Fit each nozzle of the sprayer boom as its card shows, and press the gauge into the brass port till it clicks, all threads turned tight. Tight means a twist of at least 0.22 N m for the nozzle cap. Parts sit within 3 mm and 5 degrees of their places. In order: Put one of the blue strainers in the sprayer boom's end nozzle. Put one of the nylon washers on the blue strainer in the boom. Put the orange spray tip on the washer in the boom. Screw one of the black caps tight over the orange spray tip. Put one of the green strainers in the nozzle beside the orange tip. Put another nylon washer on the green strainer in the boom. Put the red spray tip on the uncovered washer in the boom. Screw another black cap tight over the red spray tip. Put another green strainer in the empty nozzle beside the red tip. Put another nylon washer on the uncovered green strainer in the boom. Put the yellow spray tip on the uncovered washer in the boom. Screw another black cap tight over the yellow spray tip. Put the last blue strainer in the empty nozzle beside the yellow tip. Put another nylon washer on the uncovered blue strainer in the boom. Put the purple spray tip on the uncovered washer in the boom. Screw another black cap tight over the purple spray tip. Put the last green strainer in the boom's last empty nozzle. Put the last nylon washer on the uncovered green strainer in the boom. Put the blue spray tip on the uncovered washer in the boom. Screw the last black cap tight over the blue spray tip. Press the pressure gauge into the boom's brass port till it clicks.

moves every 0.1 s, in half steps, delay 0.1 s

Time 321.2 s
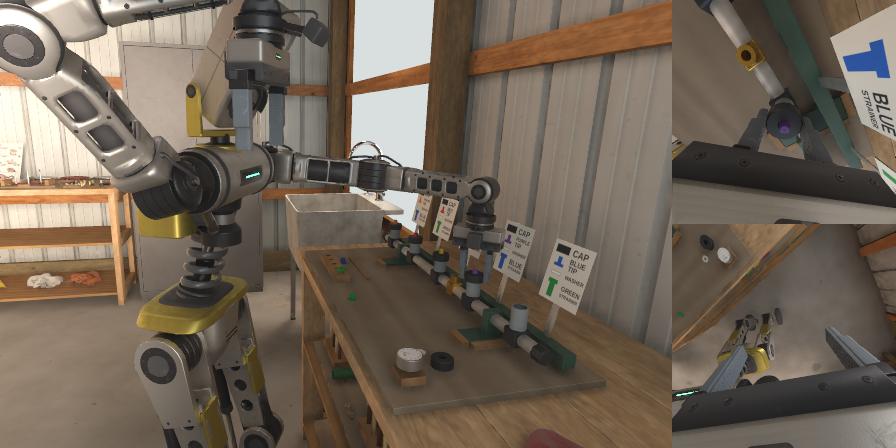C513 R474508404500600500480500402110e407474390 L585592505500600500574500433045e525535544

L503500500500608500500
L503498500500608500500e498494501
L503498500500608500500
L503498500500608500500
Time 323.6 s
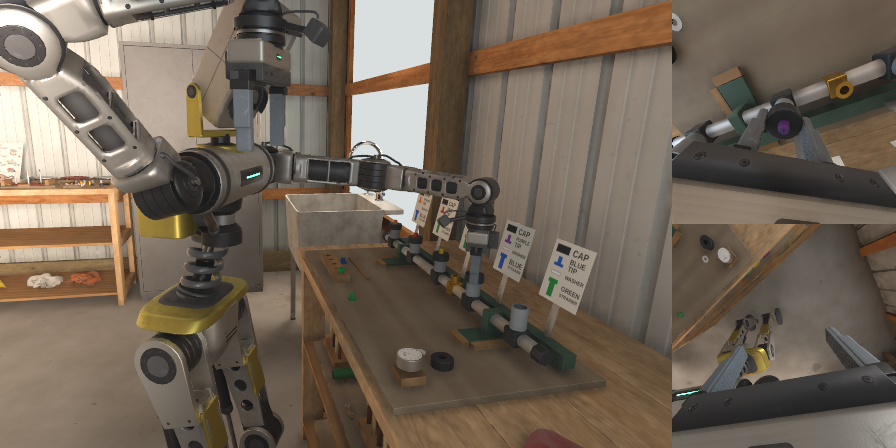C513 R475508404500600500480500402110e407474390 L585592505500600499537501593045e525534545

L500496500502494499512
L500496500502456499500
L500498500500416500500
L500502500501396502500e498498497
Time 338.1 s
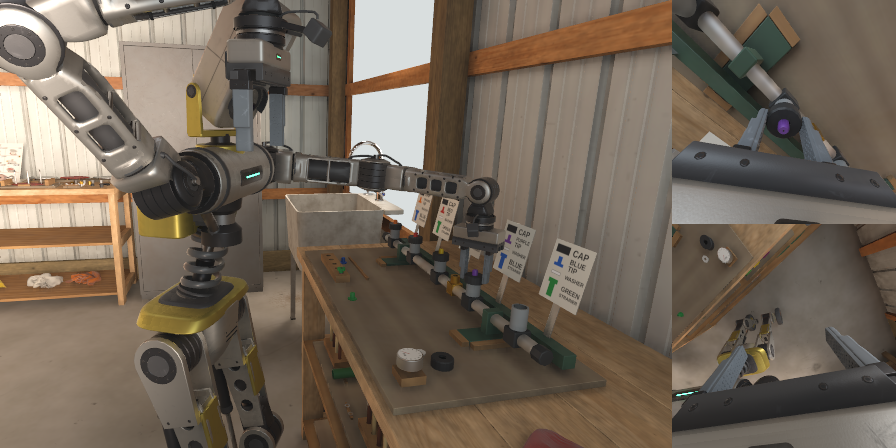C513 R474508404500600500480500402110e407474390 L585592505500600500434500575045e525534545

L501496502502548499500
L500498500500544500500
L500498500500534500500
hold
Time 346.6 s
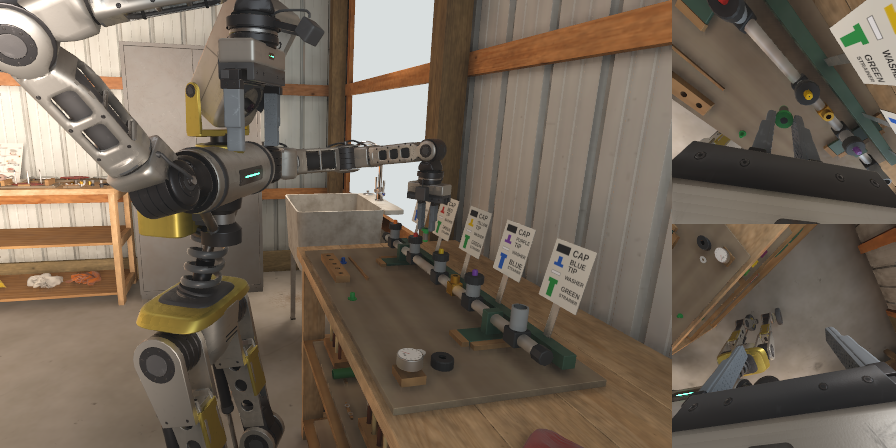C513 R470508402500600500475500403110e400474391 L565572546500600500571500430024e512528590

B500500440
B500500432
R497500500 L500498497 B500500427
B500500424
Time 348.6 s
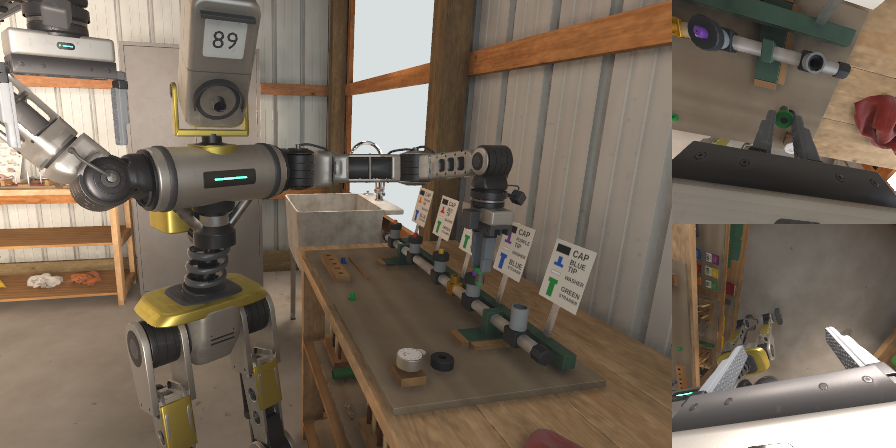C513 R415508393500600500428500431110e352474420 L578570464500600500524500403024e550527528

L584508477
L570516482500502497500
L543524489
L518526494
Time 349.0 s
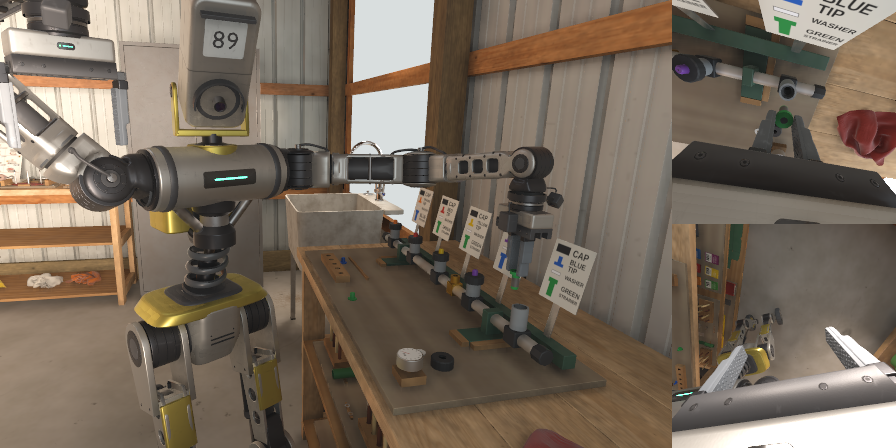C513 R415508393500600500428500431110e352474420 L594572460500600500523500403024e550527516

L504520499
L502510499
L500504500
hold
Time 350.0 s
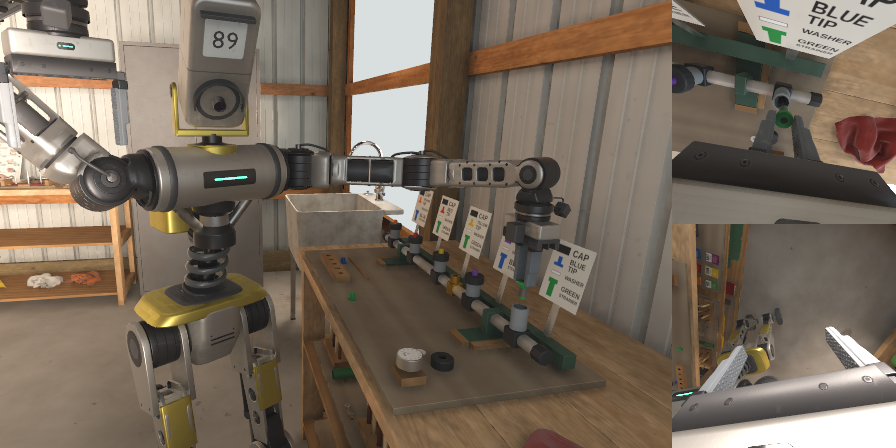C513 R415508393500600500428500431110e352474420 L596577460500600500523500403024e550529516

L500526503
L500538500
L500544500
L500540500
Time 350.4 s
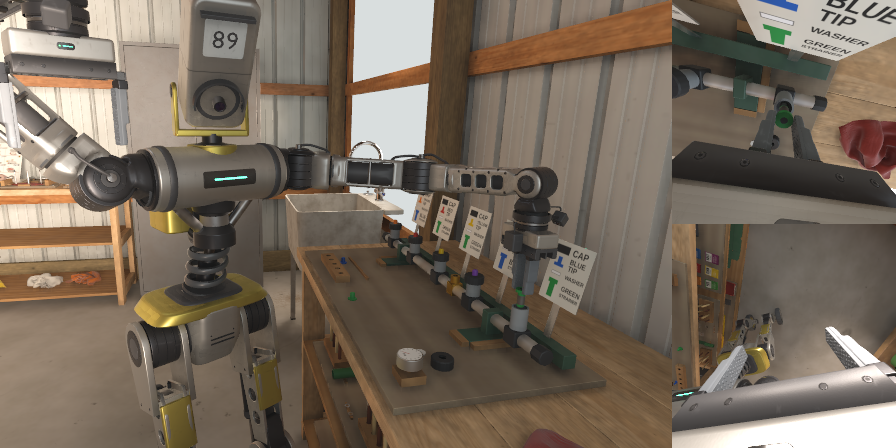C513 R415508393500600500428500431110e352474420 L596584461500600500523500403024e550533517

L500532500e500506500
L500520500
L500510500
L500506500
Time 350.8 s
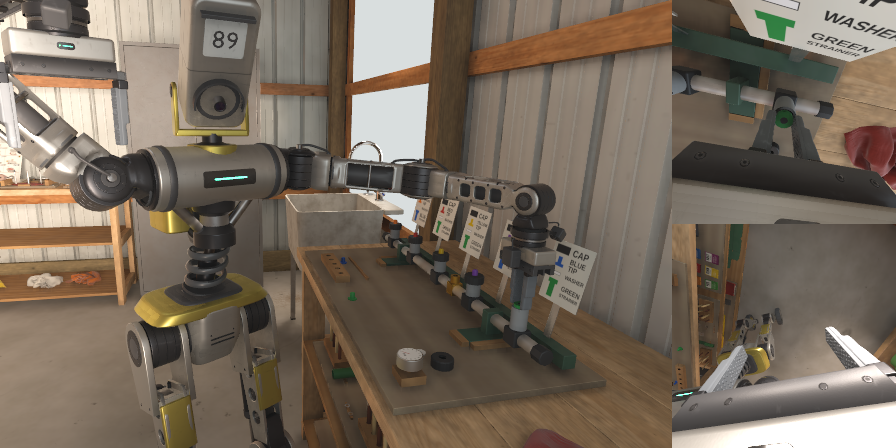C513 R415508393500600500428500431110e352474420 L596589461500600500523500403024e550534517

hold
hold
L500502500500500500512
hold
hold
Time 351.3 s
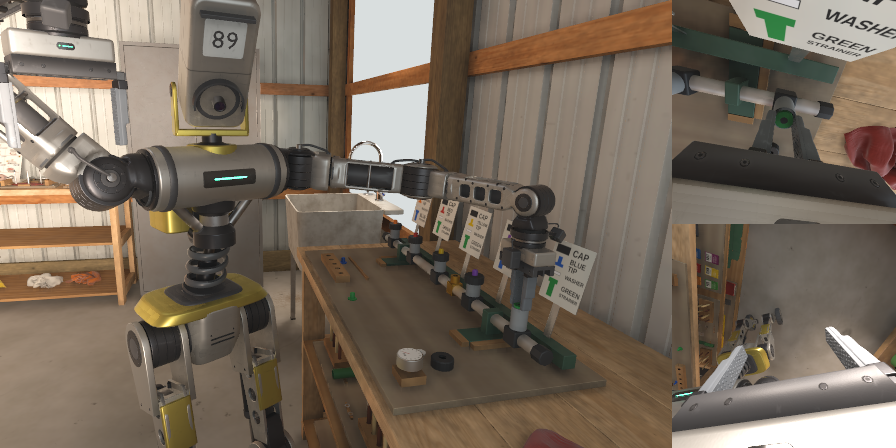C513 R415508393500600500428500431110e352474420 L596590461500600500523500403035e550534517

hold
L496492501500504500500
L490478500500508500500
L468474500500512500500
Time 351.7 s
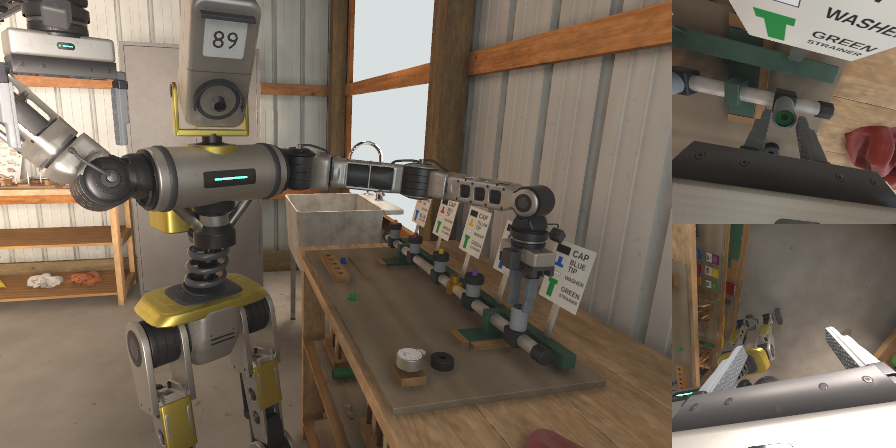C513 R415508393500600500428500431110e352474420 L595589461500600500521500402036e550533518

L437486501500512500500
L415500504500512500500
L407510504500512503500
L406518503500512503500
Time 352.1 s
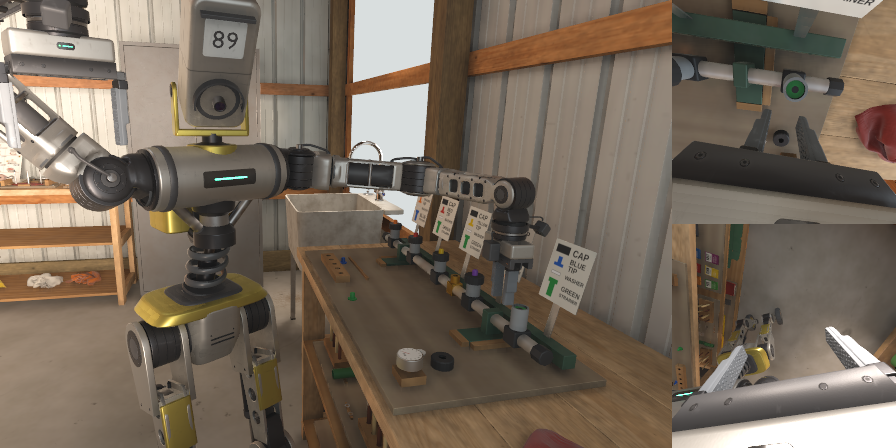C513 R415508393500600500428500431110e352474420 L581586462501600500512500401036e550534528

L405526501501512502500
L408534502500514500500
L412542504500514500500e497506520
L419550504500512503500
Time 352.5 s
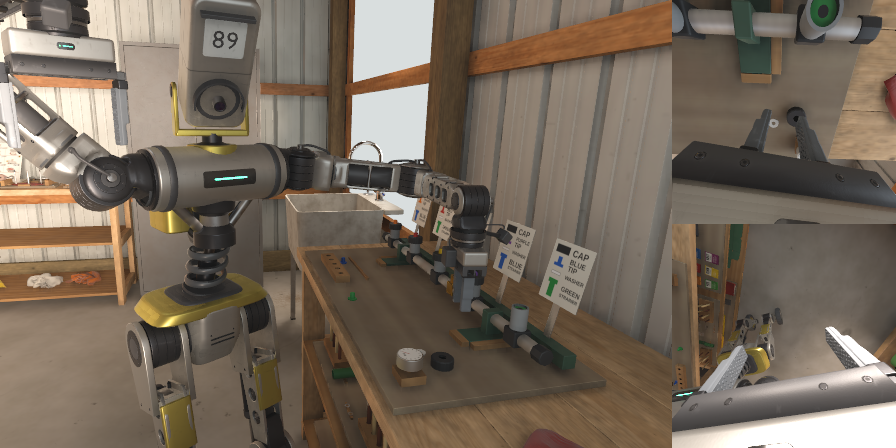C513 R415508393500600500428500431110e352474420 L561593462501600500502500400036e549536534

L428560502500512503500
L445566502500512500500
L468564500500512500500
L486550500500510500500
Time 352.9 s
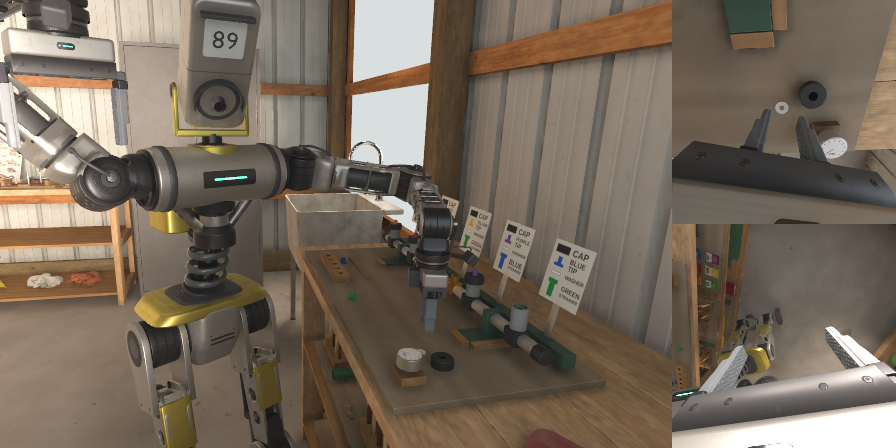C513 R415508393500600500428500431110e352474420 L547606463501600500493500400036e549540534

L496530501500508500500
L497514500
L500506500
hold
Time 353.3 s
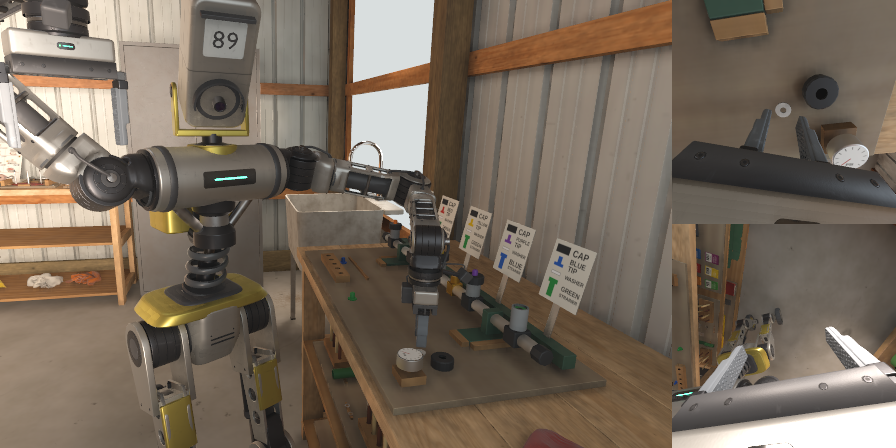C513 R415508393500600500428500431110e352474420 L546612463500600500489500401036e549542534

hold
hold
hold
L501514502
L501528502
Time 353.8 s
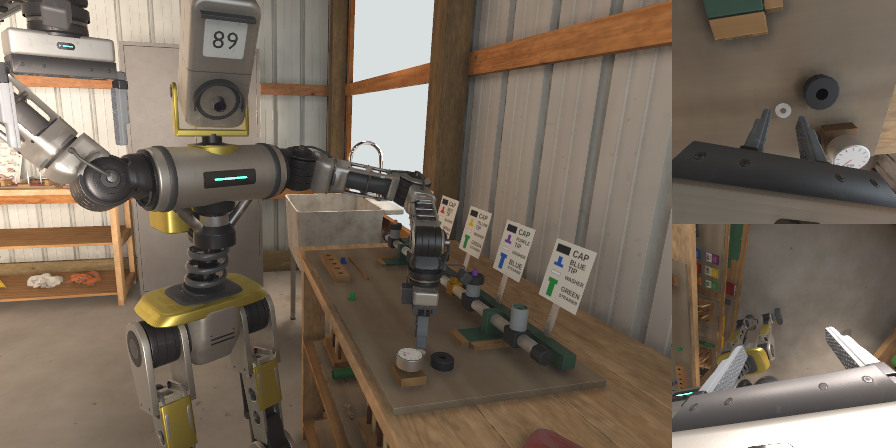C513 R415508393500600500428500431110e352474420 L546612463500600500489500401036e548543534

L501532502
L501526502
L500516500
L500508500
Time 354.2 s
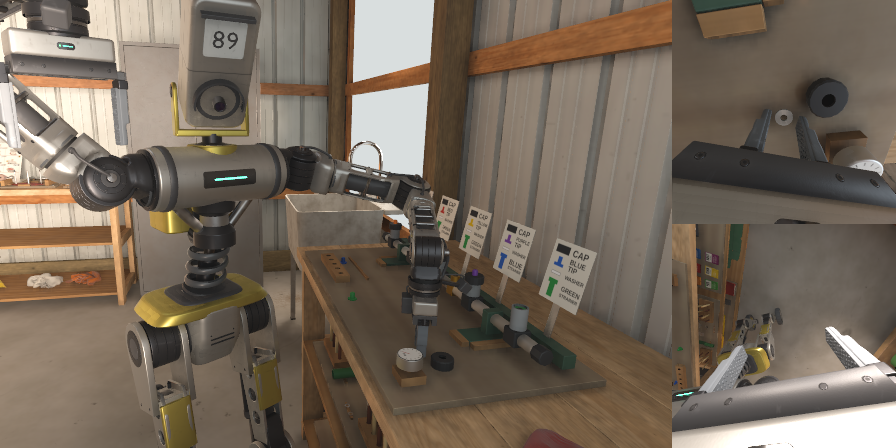C513 R415508393500600500428500431110e352474420 L547618463500600500489500401036e548545533

hold
hold
L500502500501500502485
hold
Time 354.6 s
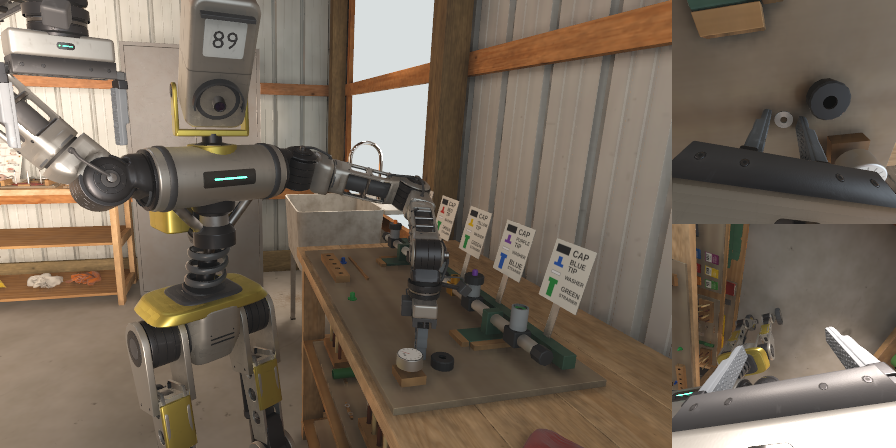C513 R415508393500600500428500431110e352474420 L547618463500600500489500401033e548545533

L500502500500500500500
hold
L500498500500500500495
L498482501
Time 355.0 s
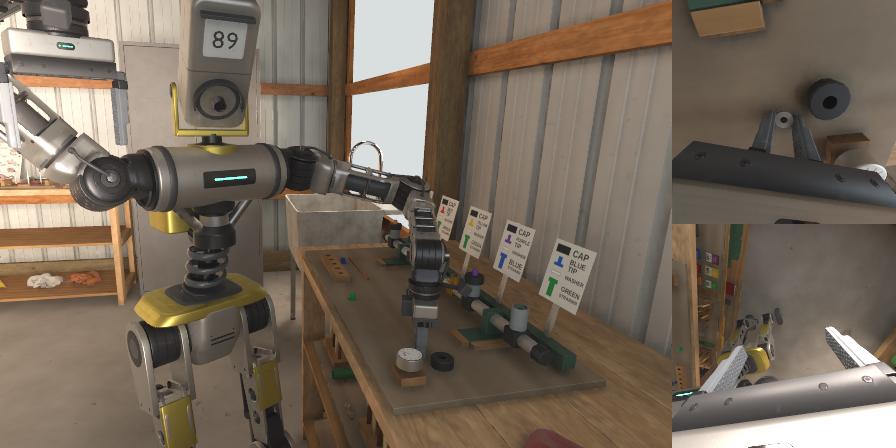C513 R415508393500600500428500431110e352474420 L547618463500600500489500401024e548545533

L501462502
L510436500500496500500
L520416498500490500500
L542412497500488500500e505464504
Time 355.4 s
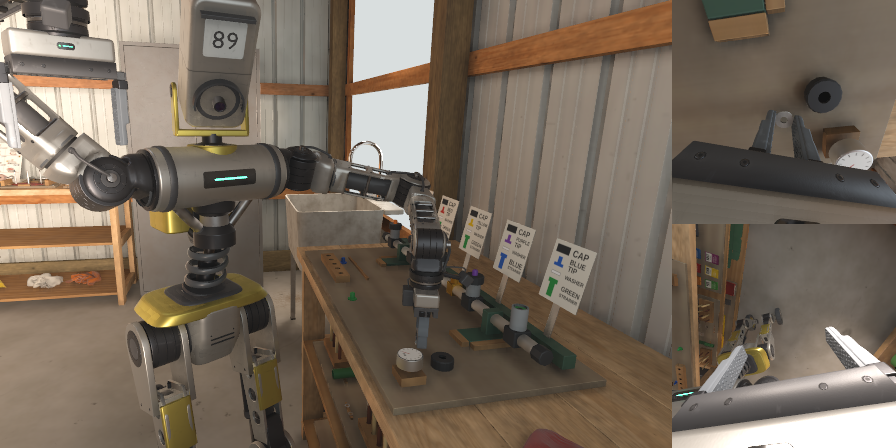C513 R415508393500600500428500431110e352474420 L548608463500600500491500400024e549541535

L565420498500486500500e505466497
L584432497500486500500e504474492
L593446496500488500500e504482482
L600458495500488500500e506482471
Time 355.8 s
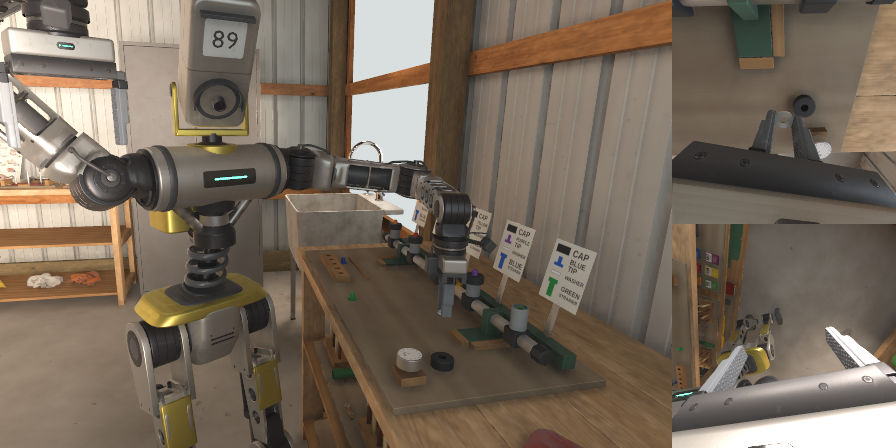C513 R415508393500600500428500431110e352474420 L563592463500600500501500400024e550535533

L604466495502488499500
L607476495500488497500
L604486495499488498500
L586502497499486498500
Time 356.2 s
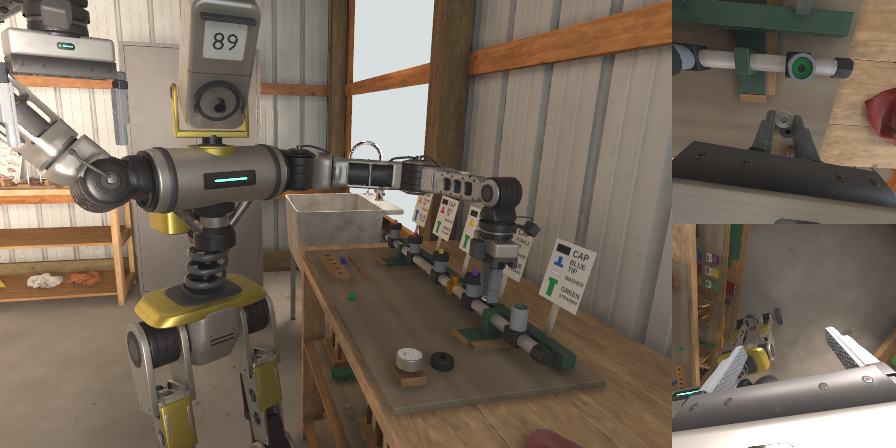C513 R415508393500600500428500431110e352475420 L585585462499600500510500401024e551532523

L562514498500486497500
L532520500500488497500
L510522500502488499500
L500514500500490500500
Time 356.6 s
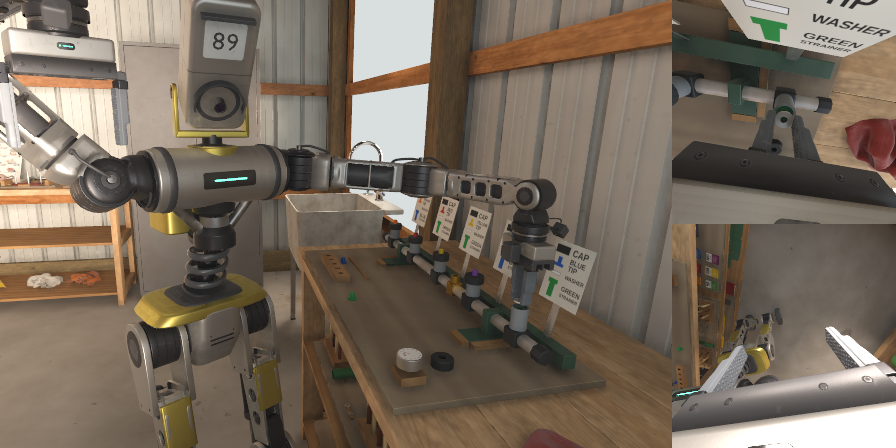C513 R415508393500600500428500431110e352475420 L596588461500600500519500402024e550533517

L499508498
L500502500500498500500
hold
hold
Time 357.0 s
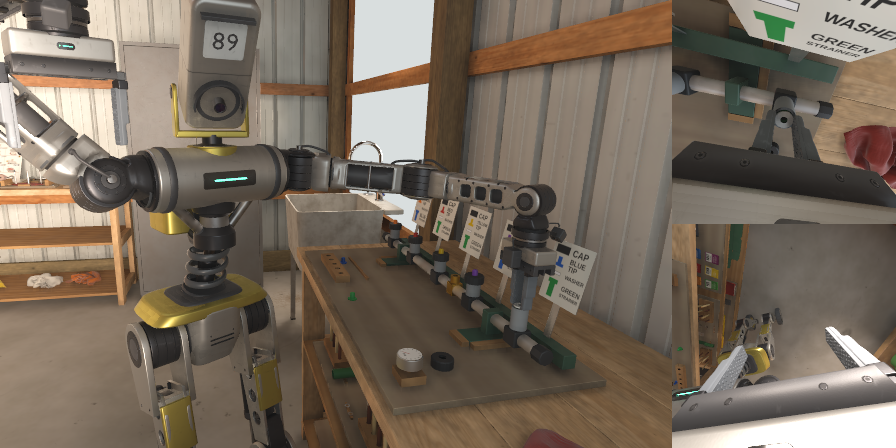C513 R415508393500600500428500431110e352475420 L596589461500600500523500403024e550534517

hold
hold
L500500500500500500511
hold
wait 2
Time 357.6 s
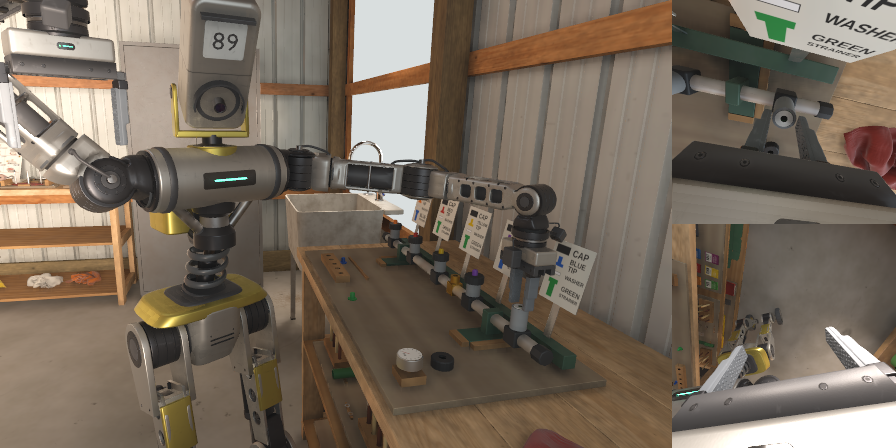C513 R415508393500600500428500431110e352475420 L596589461500600500523500403035e550534517

L500490503500502500500
L496474508500508500500
L486464529500510500500
L474468560500512500500
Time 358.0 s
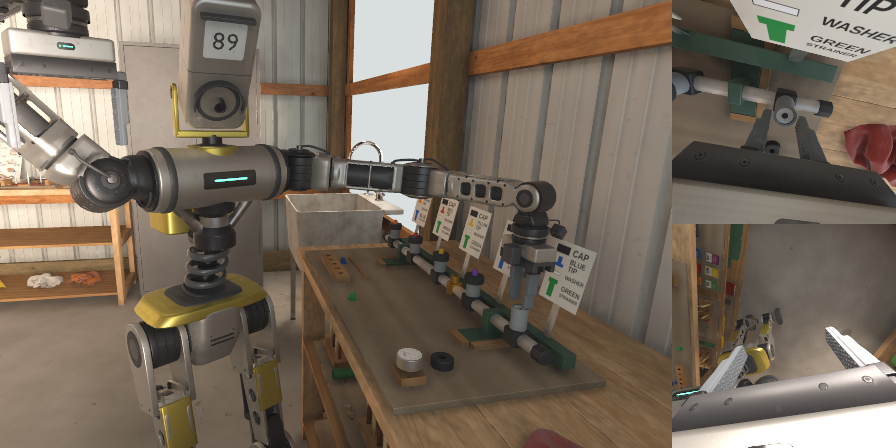C513 R415508393500600500428500431110e352475420 L595586462500600500520500402035e551532521

L466476583500512500500
L460482592500510500500e487488605
L458486593500510500500
L457490595498512501500
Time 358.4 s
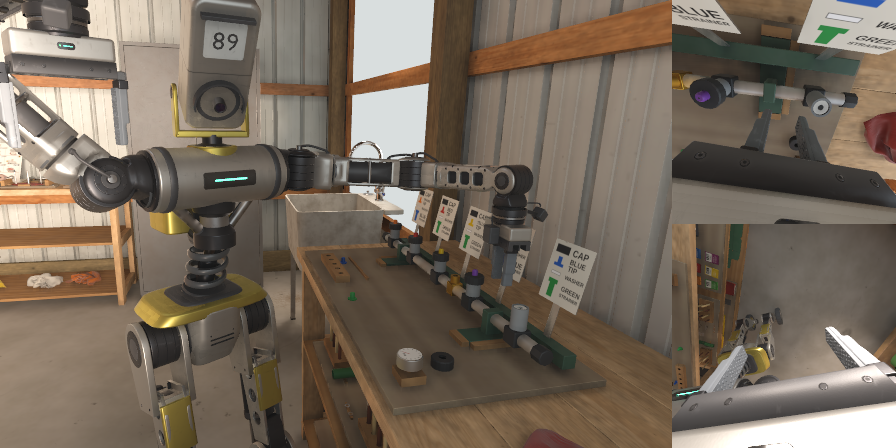C513 R415508393500600500428500431110e352474420 L588581480501600500512500401035e548530543

L458492596501512502500
L460494595501512502500
L460494595501510502500
L458494596501510502500
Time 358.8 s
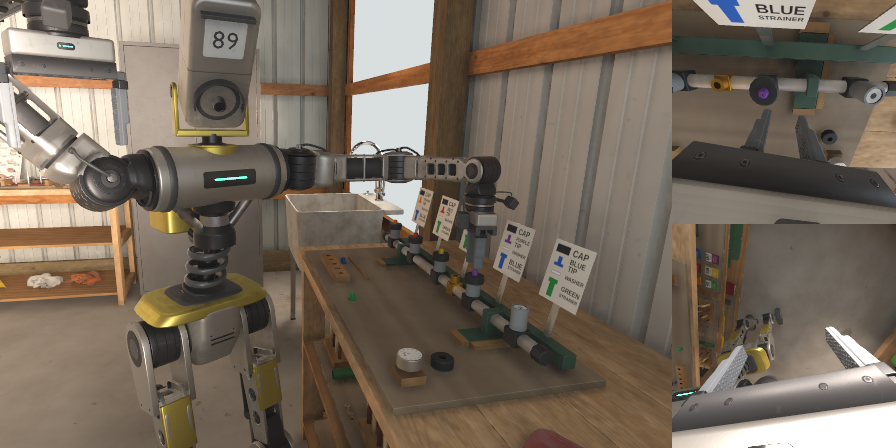C513 R415508393500600500428500431110e352474420 L579579500501600500503500400035e538529564

L458496596501512502500
L457498595500512503500
L458498593500510500500
L460500595500510500500e424492562
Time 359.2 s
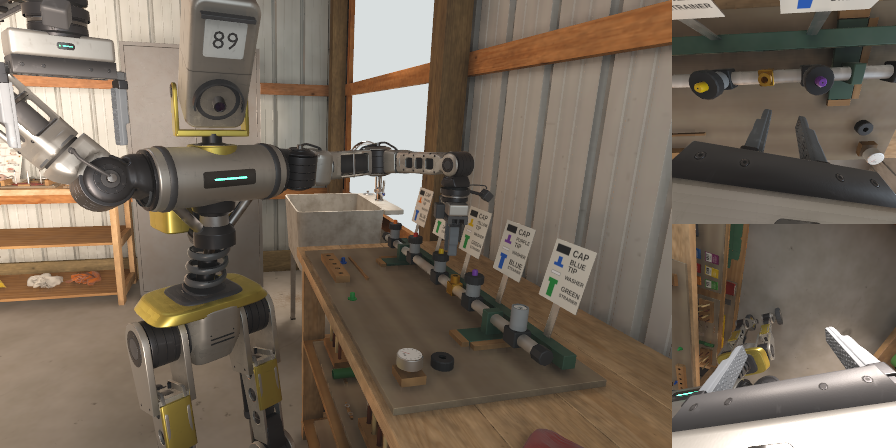C513 R415508393500600500428500431110e352474420 L570578521500600500495500400035e523526580

L460500595501512502500e421496554
L460502595501512502500e416498550
L460502595500510500500e412496543
L458504593500510500500e412498535
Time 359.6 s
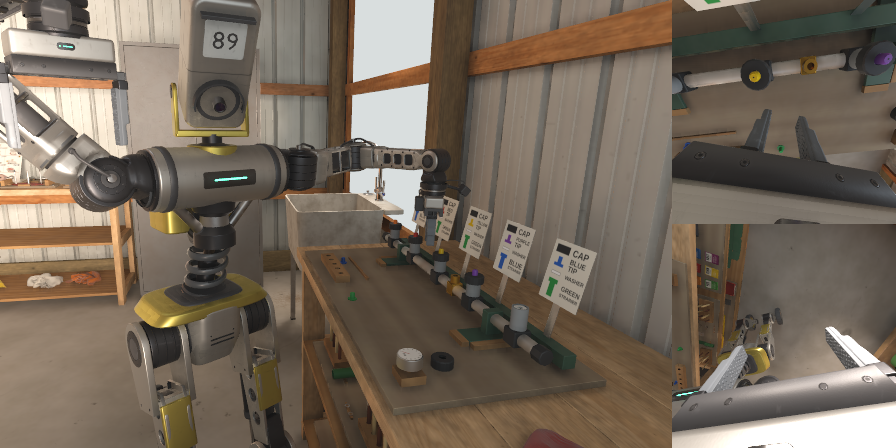C513 R415508393500600500428500431110e352474420 L561578542500600500486500401035e505526591

L463506585501512502500
L469508571501512502500
L480510551500510500500
L486510529500506500500
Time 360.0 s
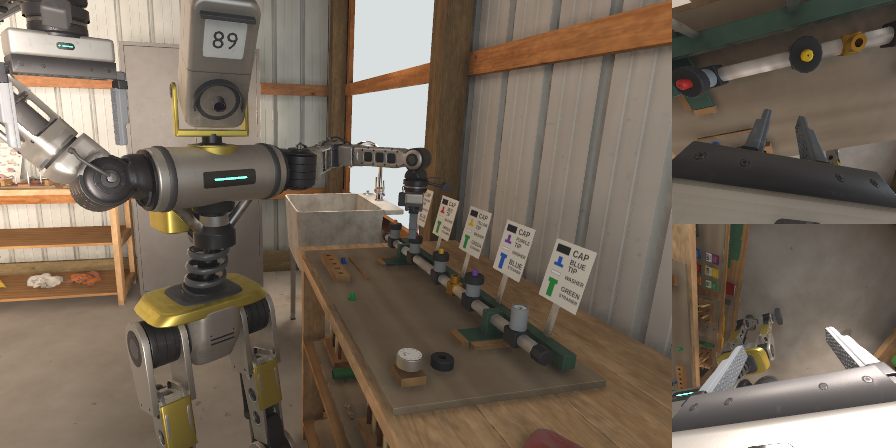C513 R415508393500600500428500431110e352474420 L554580559500600500478500402035e491525595

L495506513
hold
hold
hold
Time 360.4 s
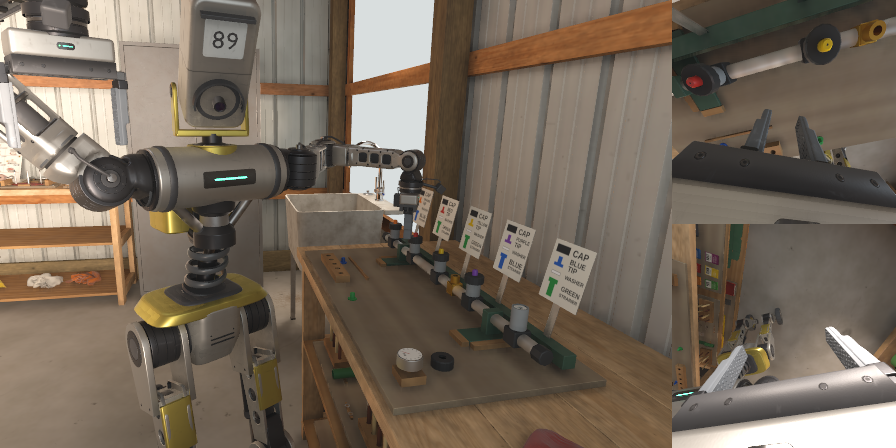C513 R415508393500600500428500431110e352474420 L553581561500600500476500403035e489525596

B500500504
B500500514
B500500529
L498500501 B500500544
R503500500 B500500557
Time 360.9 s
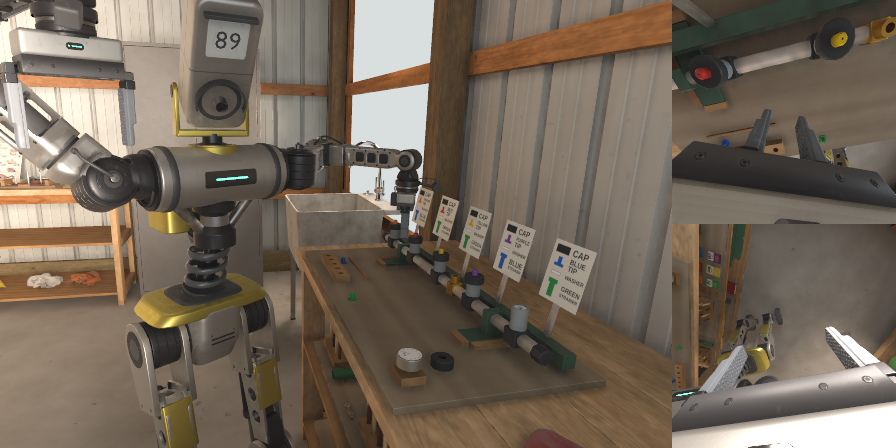C513 R421508392500600500432500427110e358474414 L548581569500600500482500402035e481525600

L500500503 B500500565
B500500570
B500500572
B500500570
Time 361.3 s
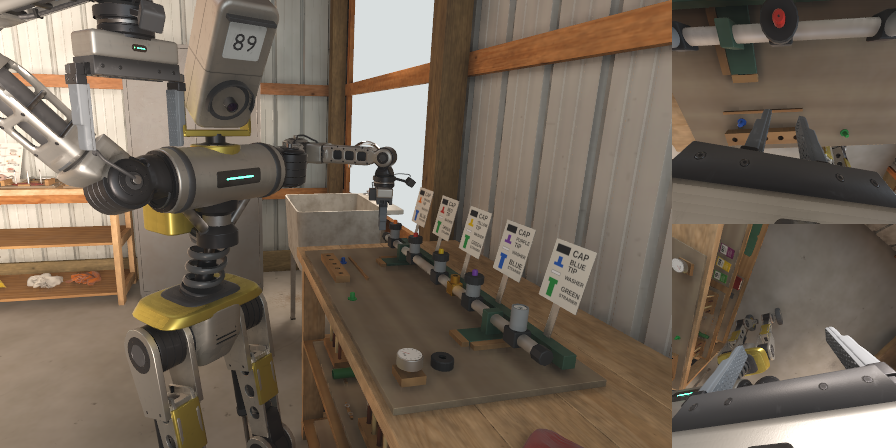C513 R441508393500600500448500415110e376474401 L531581591500600500502500400035e457525609

B500500563
B500500554
B500500542
B500500528
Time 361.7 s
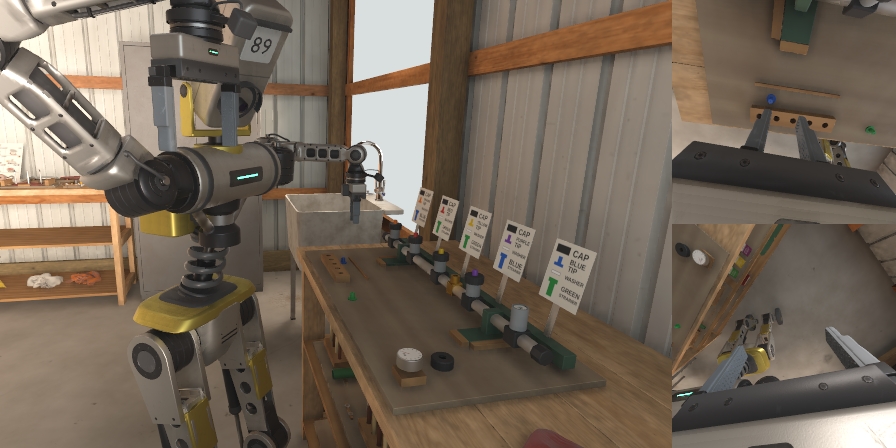C513 R459508397500600500464500407110e392474394 L511581608500600500520500402035e438525612

L502500499 B500500512
R497500500 L503500498
hold
hold
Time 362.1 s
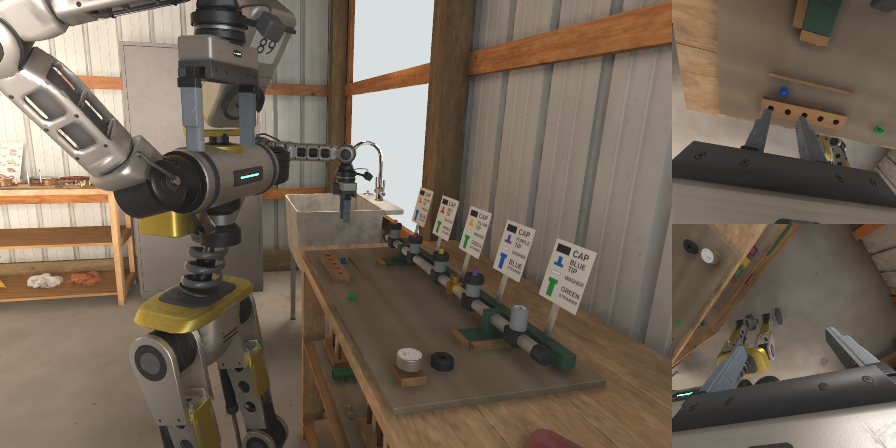C513 R462508399500600500467500406110e393474393 L508581611500600500523500403035e436525613

hold
L500516500
L499536498
L497558500
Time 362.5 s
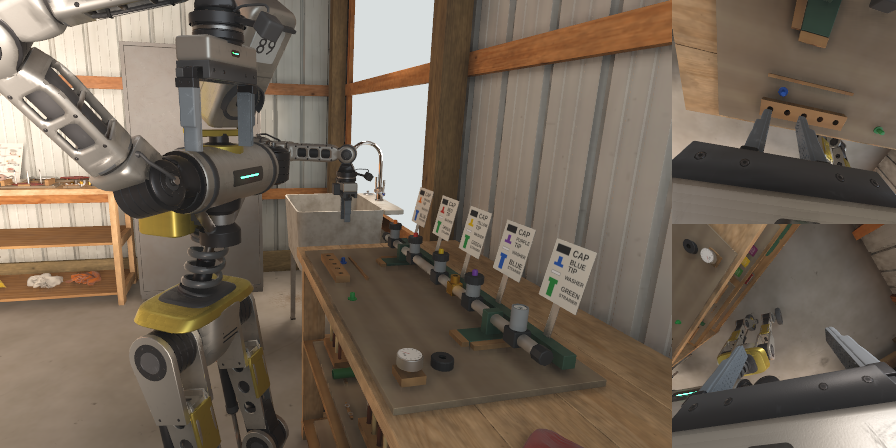C513 R462508399500600500467500406110e393474393 L508583611500600500523500403035e436525613

L497572500
L498580501e512512504
L500582500e513516505
L500572500
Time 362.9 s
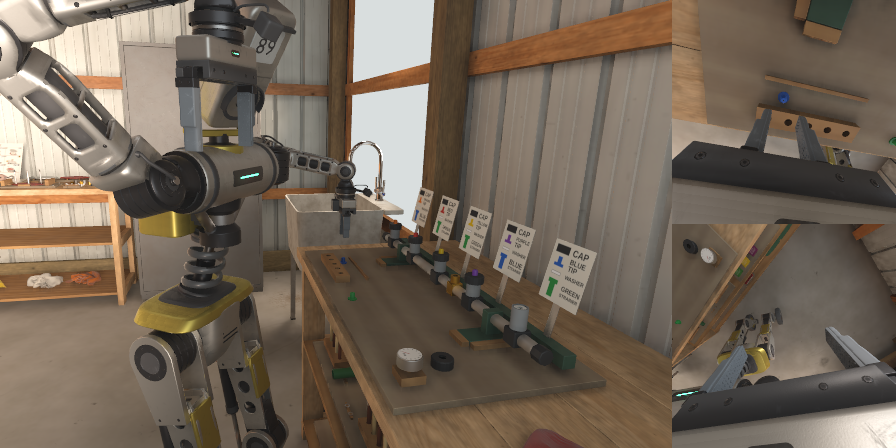C513 R462508399500600500467500406110e393474393 L507599611500600500523500403035e438527613

L500556500
L500534500
L500518500
L500508500
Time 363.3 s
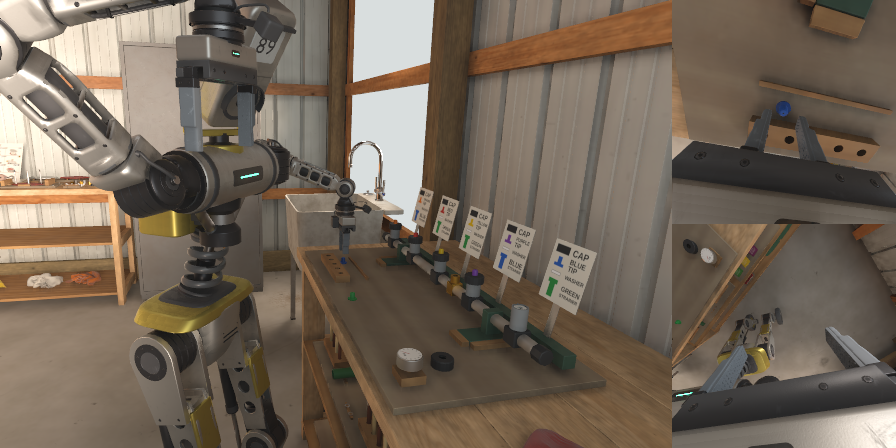C513 R462508399500600500467500406110e393474393 L508609611500600500523500403035e441528614

hold
hold
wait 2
L498512501
L497526500
